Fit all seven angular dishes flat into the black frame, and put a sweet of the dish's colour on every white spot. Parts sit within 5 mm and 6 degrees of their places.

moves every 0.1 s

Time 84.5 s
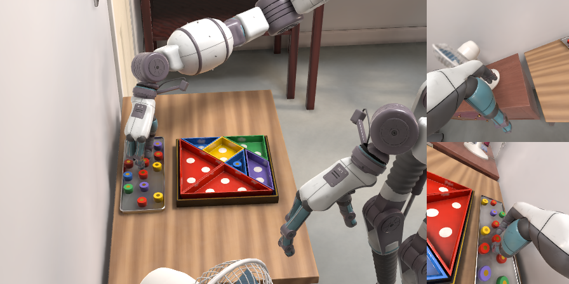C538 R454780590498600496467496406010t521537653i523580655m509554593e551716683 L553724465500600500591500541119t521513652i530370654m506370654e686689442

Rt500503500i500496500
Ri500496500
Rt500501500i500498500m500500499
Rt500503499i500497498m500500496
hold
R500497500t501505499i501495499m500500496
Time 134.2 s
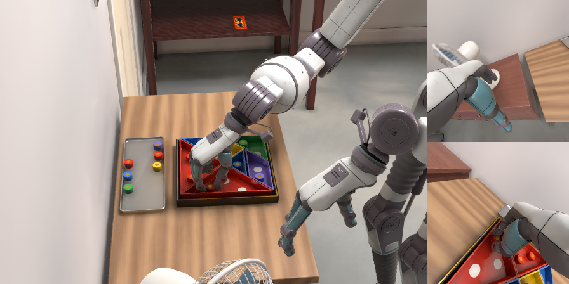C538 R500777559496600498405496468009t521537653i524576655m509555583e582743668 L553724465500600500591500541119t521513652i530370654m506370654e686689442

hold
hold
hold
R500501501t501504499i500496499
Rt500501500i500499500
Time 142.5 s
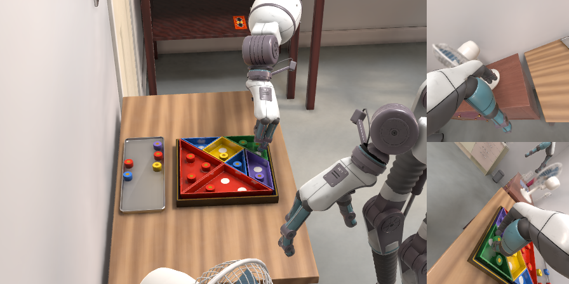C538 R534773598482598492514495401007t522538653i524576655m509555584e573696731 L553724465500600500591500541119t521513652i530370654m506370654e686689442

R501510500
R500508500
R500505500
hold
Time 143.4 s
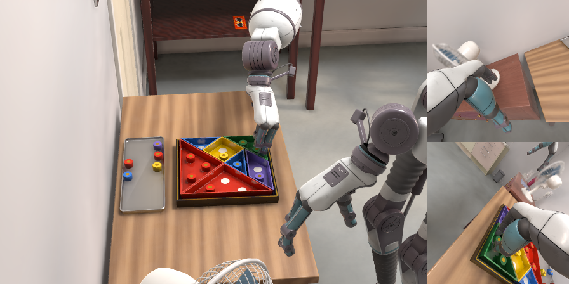C538 R534777598483598492514495401008t521537653i523577655m509555584e574698731 L553724465500600500591500541119t521513652i530370654m506370654e686689442

Rt500499500
Rt500499500i500501500
Ri500502500
R500499501t500498500i499504500m500500503
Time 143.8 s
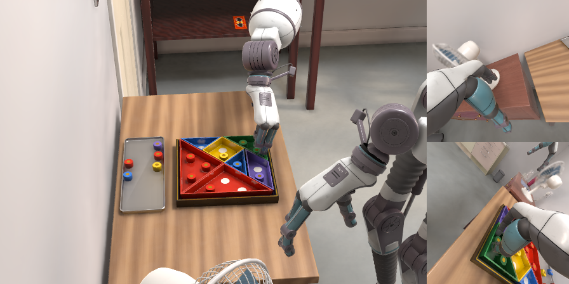C538 R534777598483598492514495401010t521536653i524579655m509555584e574698731 L553724465500600500591500541119t521513652i530370654m506370654e686689442

R500497502m500501504
R500491502m500501504
R499485501i500501500m500500503
R496481500m500500502
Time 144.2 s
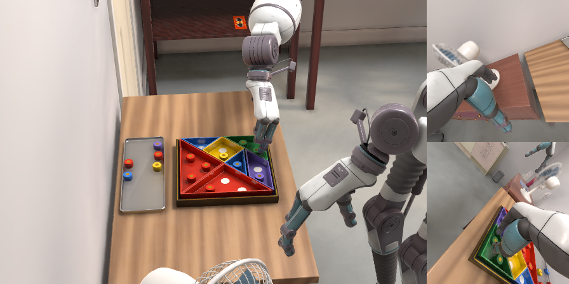C538 R534772599482598492514495401013t521535653i523582655m509555589e573696732 L553724465500600500591500541119t521513652i530370654m506370654e686689442

R491481501m500500502
R479485503500501499500m500500502
R465491505499502498500
R451495507499504496500m500499502
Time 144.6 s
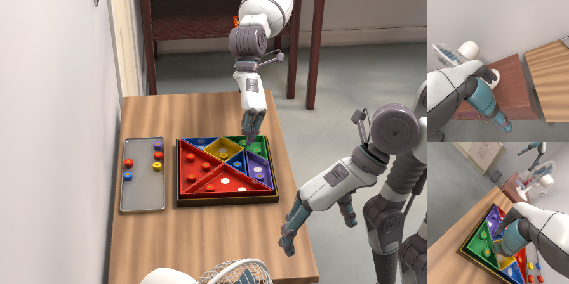C538 R523767600484598492512494401013t521535653i523582655m509555591e570693731 L554724465500600500591500541119t521513652i530370654m506370654e686689442

R442498508500506495500
R438499509500508495500
R437500509500509495500
R437499509500509495500
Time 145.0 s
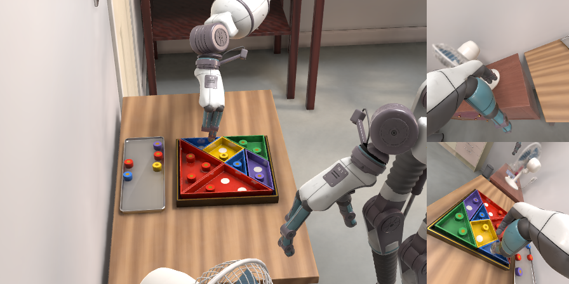C538 R497766604492599493500493400013t521535653i523582655m509554593e564695725 L553724465500600500591500541119t521513652i530370654m506370654e686689442

R437500509501509495500
R438502509501509495500
R440504508501508496500
R447508507501506497500
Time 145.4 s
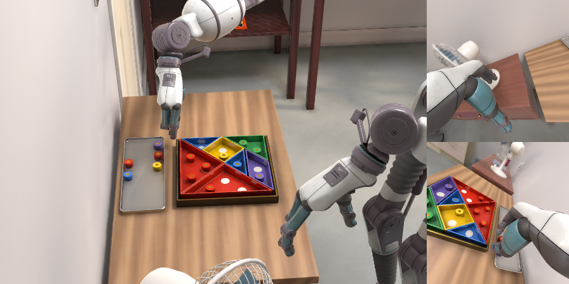C538 R472767608499600494488494401013t521535653i523582655m509554593e555699713 L553724465500600500591500541119t521513652i530370654m506370654e686689442

R457513506502504498500
R474516504502503500500
R487515502501502501500
R496510502
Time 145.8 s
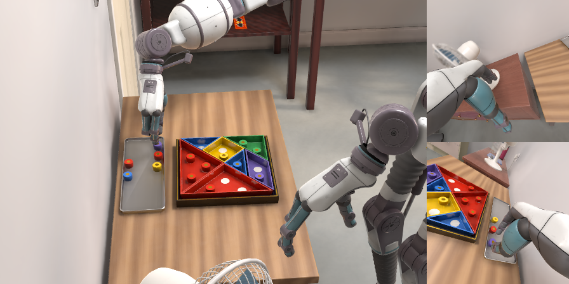C538 R462773609501600495485495401013t521535653i523582655m509554593e551702703 L553724465500600500591500541119t521513652i530370654m506370654e686689442

hold
hold
hold
hold
hold
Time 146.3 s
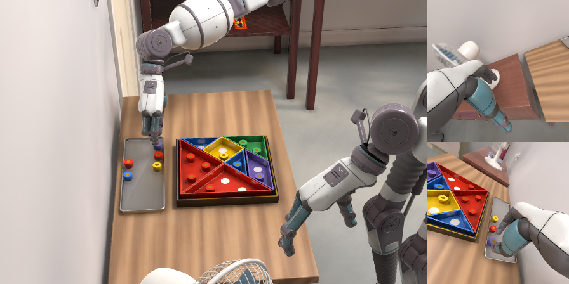C538 R462774609500600495485495401013t521535653i523582655m509554593e551702703 L553724465500600500591500541119t521513652i530370654m506370654e686689442

R500503499
R500507499
R501511499
R500513500
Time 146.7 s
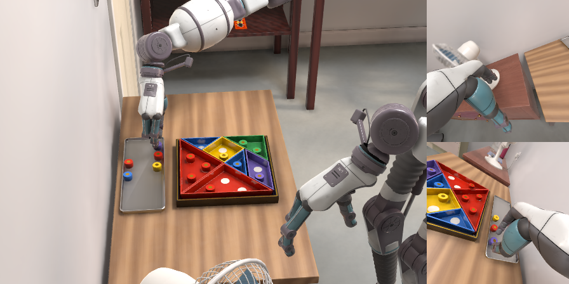C538 R462776609500600495485495401013t521535653i523582655m509554593e551703702 L553724465500600500591500541119t521513652i530370654m506370654e686689442

R500512500
R500509501
hold
R500501500
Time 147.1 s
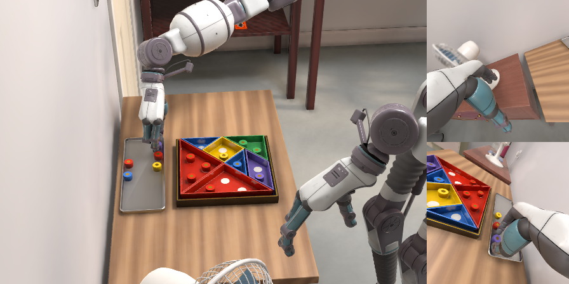C538 R462780609500600495485495401013t521535653i523582655m509554593e551705701 L553724465500600500591500541119t521513652i530370654m506370654e686689442

hold
hold
Rt500502500i500498500
Rt500505500i501495500
Rt500505500i501494500
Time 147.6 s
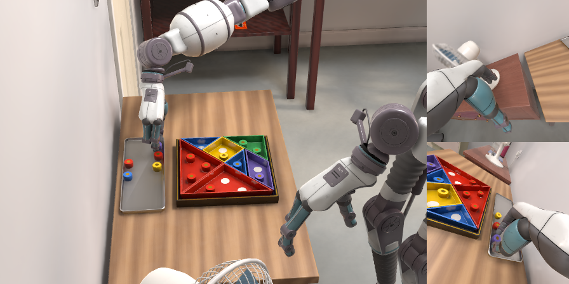C538 R462780609500600495485495401009t521538653i524579655m509554593e551705701 L553724465500600500591500541119t521513652i530370654m506370654e686689442

Rt500505500i501494500
Rt500503499i500497499m500500499
Rt500505498i500495498m500500496
R500500500t501505498
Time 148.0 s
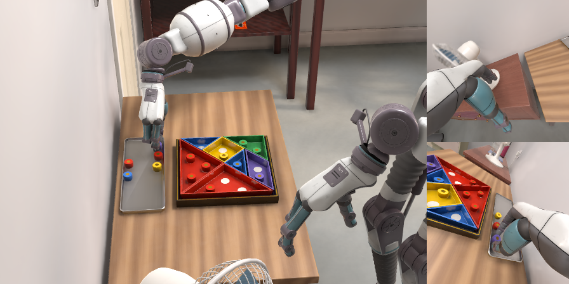C538 R462780609500600495485495401007t521538653i523578655m509554590e551705701 L553724465500600500591500541119t521513652i530370654m506370654e686689442

R500494500t501507499i501493499m500500496
R501487500m500500496
R503480499500499500500
R509477497500498500500m500500496e498489511
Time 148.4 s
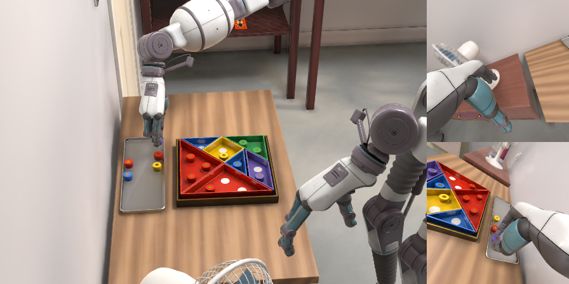C538 R463774609500600495486495401007t521538654i523577656m509554586e551703703 L553724465500600500591500541119t521513652i530370654m506370654e686689442

R522479491500496500500
R536485485500493499500
R548492481500489499500
R555496479500486500500
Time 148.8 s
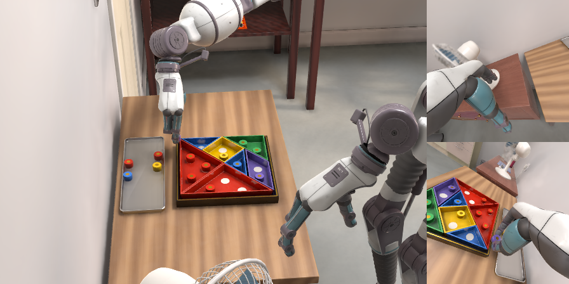C538 R479768602500600496498496400007t521538654i523577656m509554583e553700709 L553724465500600500591500541119t521513652i530370654m506370654e686689442

R557499478500484500500
R557500477500483499500
R556500477500482499500
R557501477500482498500
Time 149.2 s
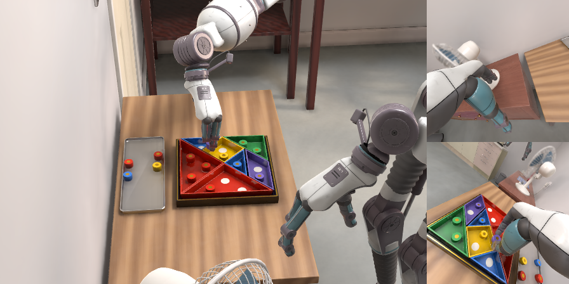C538 R503768593500600496522496403007t521538654i523577656m509554583e556702711 L553724465500600500591500541119t521513652i530370654m506370654e686689442

R557501477500483499500e501505496
R555501478500485499500
R549501480499489499500
R542503483499492499500
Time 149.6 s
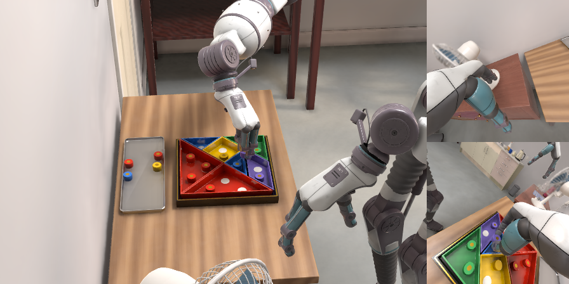C538 R525768584502600496540496408007t521538654i523577656m509554583e557705709 L553724465500600500591500541119t521513652i530370654m506370654e686689442

R529504488500495499500
R519505493
R509503496500499499500
hold
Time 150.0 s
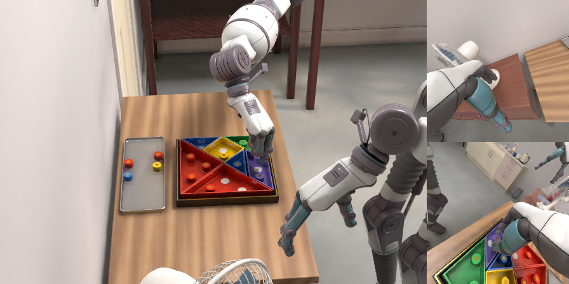C538 R532770582502600496543496410007t521538654i523577656m509554583e558707708 L553724465500600500591500541119t521513652i530370654m506370654e686689442

hold
hold
R499504501
R499508501
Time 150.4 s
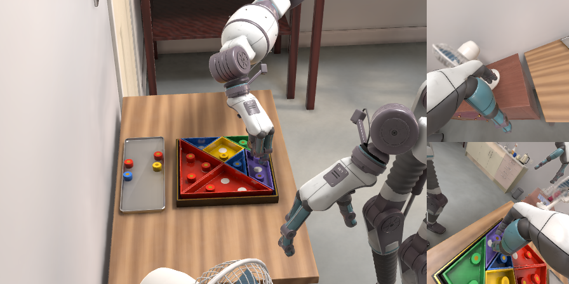C538 R532771582503600496543495410007t521538654i523577656m509554583e558707708 L553724465500600500591500541119t521513652i530370654m506370654e686689442

R499513501
R499515501
R499514501
R500510500
